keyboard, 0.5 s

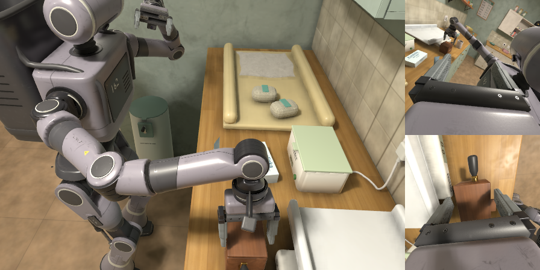R 99 589 348, 4 98 -18, -100 3 -4, 94. L -159 346 956, 12 7 -99, -95 -27 -13, 94. Camera 708, 0 65 76, 100 0 0

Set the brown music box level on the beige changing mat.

R> d3 s5 i5 e2 j1
